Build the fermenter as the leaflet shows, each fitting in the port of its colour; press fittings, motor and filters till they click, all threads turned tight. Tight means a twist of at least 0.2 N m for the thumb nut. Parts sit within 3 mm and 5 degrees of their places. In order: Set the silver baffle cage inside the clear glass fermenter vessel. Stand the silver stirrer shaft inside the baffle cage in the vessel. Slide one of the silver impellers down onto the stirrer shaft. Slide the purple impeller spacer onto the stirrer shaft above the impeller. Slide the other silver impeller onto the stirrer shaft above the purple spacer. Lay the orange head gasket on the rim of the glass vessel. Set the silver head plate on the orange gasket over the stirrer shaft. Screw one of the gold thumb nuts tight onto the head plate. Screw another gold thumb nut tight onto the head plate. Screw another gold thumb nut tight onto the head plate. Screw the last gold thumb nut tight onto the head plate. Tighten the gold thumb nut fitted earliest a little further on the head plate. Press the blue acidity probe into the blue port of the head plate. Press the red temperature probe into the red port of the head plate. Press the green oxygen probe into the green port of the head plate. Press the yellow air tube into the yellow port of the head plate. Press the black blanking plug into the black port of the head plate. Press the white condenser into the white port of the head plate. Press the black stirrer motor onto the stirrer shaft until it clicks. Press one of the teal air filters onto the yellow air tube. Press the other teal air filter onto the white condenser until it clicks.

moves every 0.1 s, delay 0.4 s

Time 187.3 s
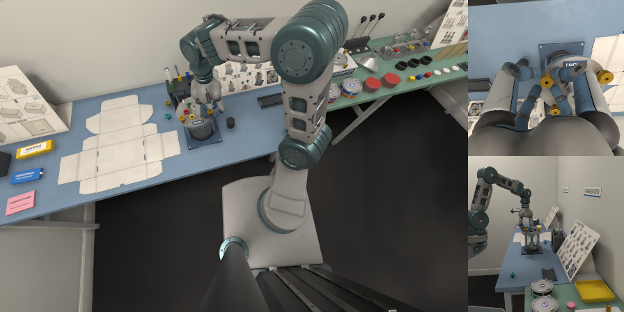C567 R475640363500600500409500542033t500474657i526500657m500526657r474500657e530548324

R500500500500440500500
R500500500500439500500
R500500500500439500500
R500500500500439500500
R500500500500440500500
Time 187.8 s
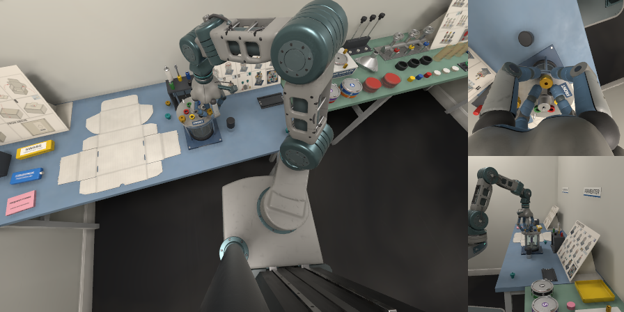C567 R475640363500600500421500438033t500474657i526500657m500526657r474500657e530548325

R500500500500440501500
R500500500500453501500
R500500500500476500500
R500500500500493500500
hold
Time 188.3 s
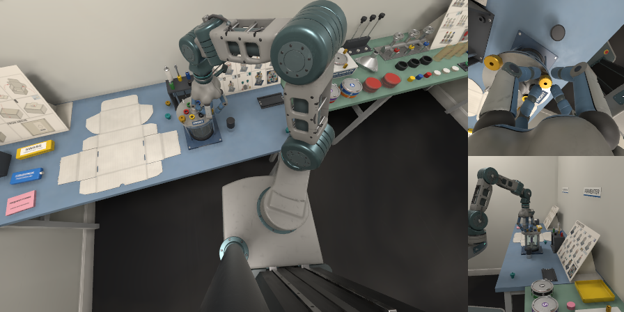C567 R475640363501600500520500402033t500474657i526500657m500526657r474500657e530549325

hold
hold
Rt500505500i496500500m500495500r504500500
hold
Rt500505500i496500500m500495500r505500500
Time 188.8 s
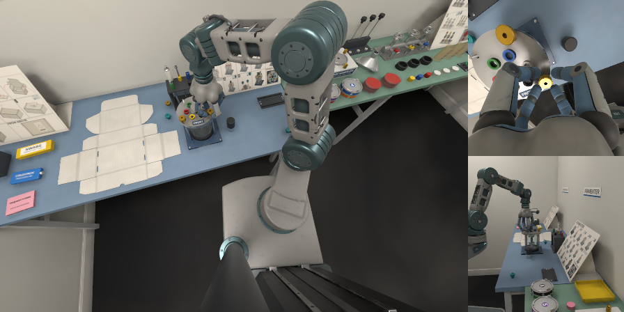C567 R475640363500600500559500420033t500474657i526500657m500526657r474500657e531549325

Rt500505500i496500500m500495500r505500500
Rt500501500i496500500m500495500r499500500
Rt500499500i496500501m500500499r499500500
Ri498500500m500500499
R500500500t500507497i494500497m500491496r511500496
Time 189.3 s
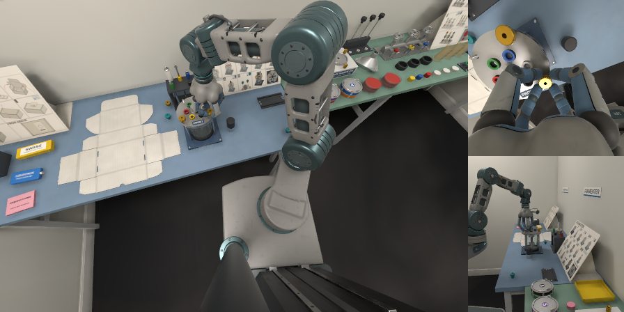C567 R475640363500600500559500419024t500478658i522500657m500521658r477500658e531549325

Rt500511495i488500493m500484493r516500493
Rt500510496i489500494m500486494r514500494
R500499500500502500500t500510496i488500493m500485493r515500493
R500499500500514500500t500511495i486500493m500483492r517500492
R500499500500528500500t500512495
R500499500500542500500i485500492m500481491r519500491e501502501
R499499500500552500500t500514494i482500491m500479489r521500490
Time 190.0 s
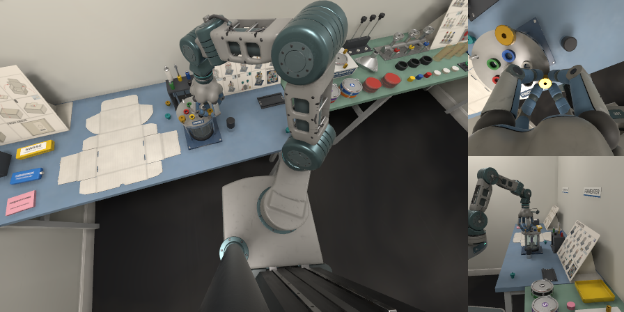C567 R475640363500600500559500419021t500480657i519500657m500519657r478500657e531549325

R500499500501556500500t500515493i480500489m500476487r523500488
R499499500500557499500
R499498500500557499500t500515492
R499498501500557500500
R500498501501557500500
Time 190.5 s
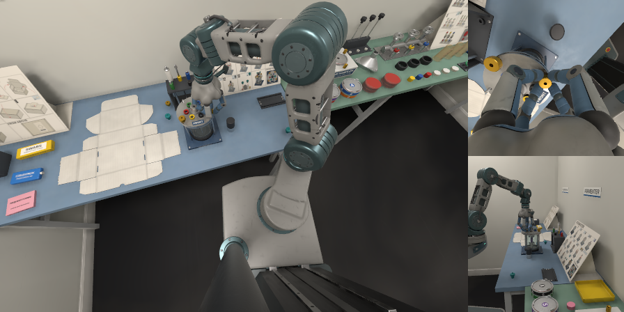C567 R475640363500600500496500400020t500480657i518500657m500519658r479500658e531549325

R500498501501558500500
R500498501500558500500
R500498501500557500500
R500498502500557500500
R501498502500557500500e501501501
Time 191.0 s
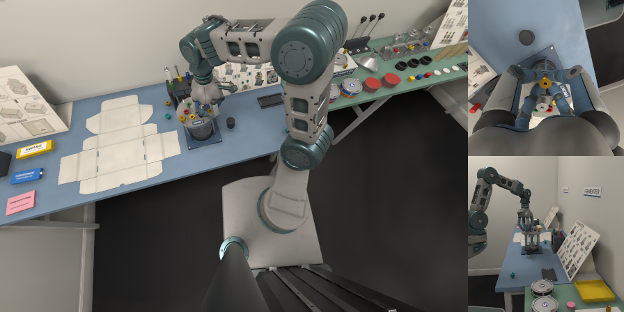C567 R475640363500600500412500453020t500481657i518500657m500519658r479500657e530548325

R501498501500558500500
R502498501500558500500
R501498501500557500500
R502498501500557500500
R502498501500557500500i481500489m501476486r523500487
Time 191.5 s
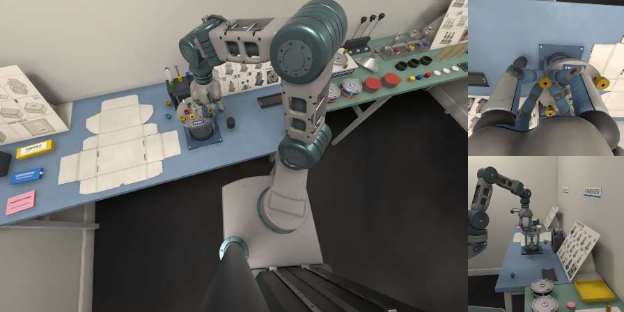C567 R475640363500600500414500552020t500480657i518500657m500519658r479500657e530548325

R502498500500558499500
R502498500500558500500
R502498500500557500500
R502498499500557500500
R502498499500557500500e501500500
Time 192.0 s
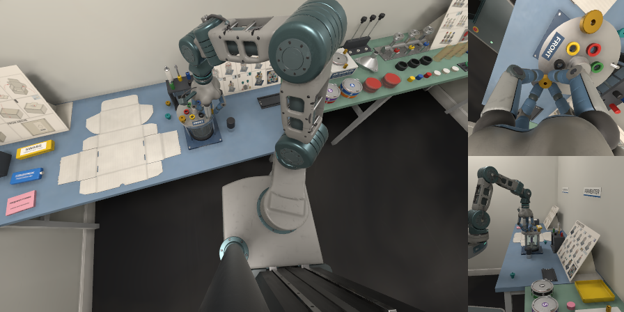C567 R475640363500600500502500600020t500480657i518500657m500519657r479500657e529547324

R501498499500557500500
R501498499500557500500
R501498499500557499500
R501498499500553500500i482501490m501476486
R500498499500534500500m501476486
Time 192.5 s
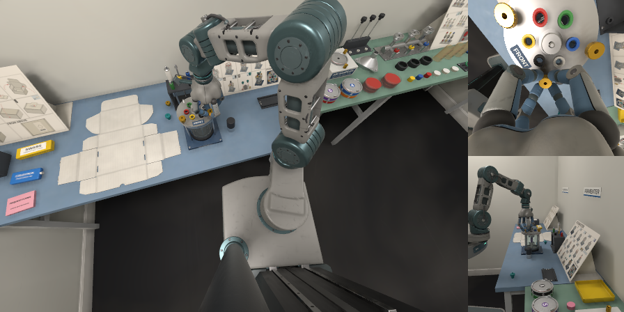C567 R475640363500600500587500549020t500480657i518500657m500519657r479500657e529546324

R500497499500513500500m501476486
Rm501476486
Rm501476486
R500500499500500500500m502476486
Rm502476486
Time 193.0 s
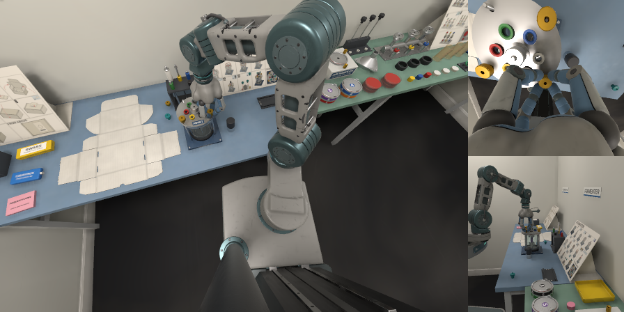C567 R475640363500600500595500470020t500480657i518500657m500519657r479500657e528546323

Rm502475485
Rm502475486
R500500500m502475486
Rm502475486
Ri482501491m502475486
Rm502475486
Rt500514493i483501491m502476486r522501488
R500499499500498500500t500507497i492500496m501488494r511500495
R500498499500495500500t500499500i501500500m500501500r499500500
R500498499500485500500t500498500i502500500m500502500r497500500
R500498499500472500500t500496500i504500500m500504500r496500500
R500499500500458500500m500504500r496500500
R500500500500448500500m500503500r498500500
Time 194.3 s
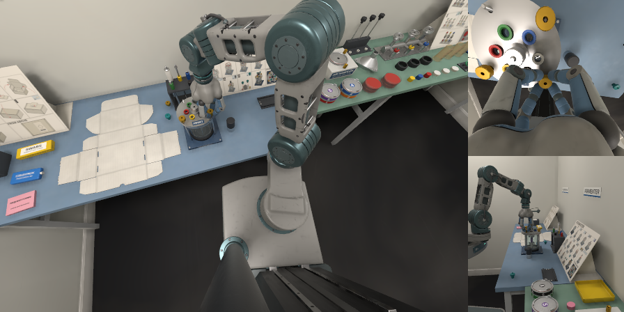C567 R475640363500600500595500470020t500480657i519500657m500519657r479500657e527546323

R501500500500442500500t500499500i502500500m500503500
R501500500500440501500t500499500i502500500
R500500500499439501500t500499500i502500500
R500500500499439500500
R500500500500439500500
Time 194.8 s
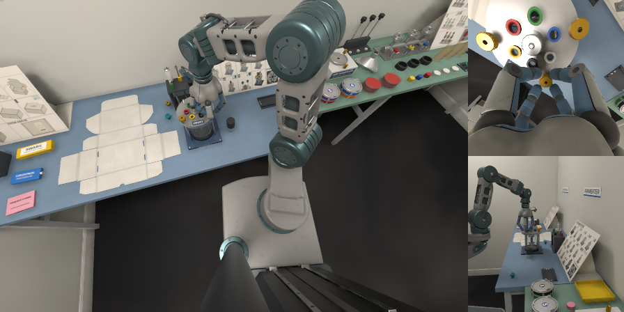C567 R475640363500600500596500528029t500475657i523500657m500524658r474500658e528546323

R500500500500439500500
R500499501500439500500i501500500
R500500501500440500500
R500500500500440500500
R500500499500439500500
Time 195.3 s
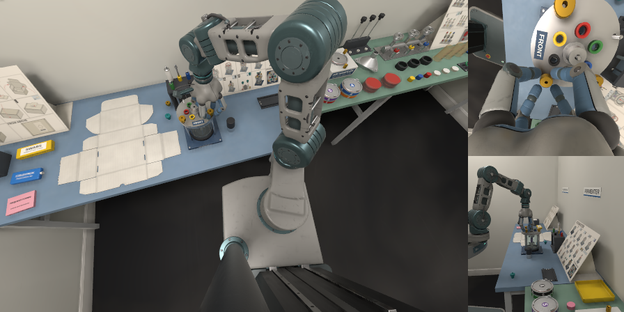C567 R475640363500600500518500598032t500474658i525500657m500526658r474500658e529547324

R500500500500439500500
R500500500499439500500
R500500500499440500500
R500500500500440500500
R500500500500439500500
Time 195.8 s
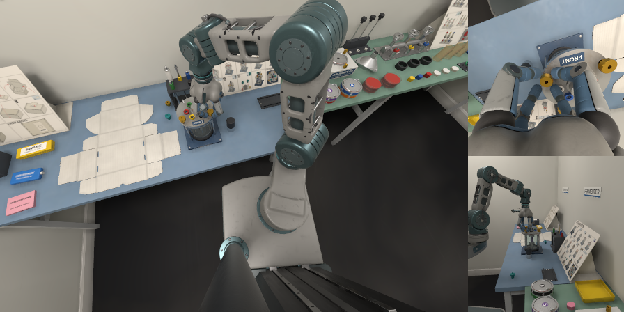C567 R475640363500600500420500560032t500474658i526500657m500526658r474500658e529547324

R500500500500439500500
R500500500500439500500e503504501
R500499500500439500500
R501499499500440500500
R500500500500440501500
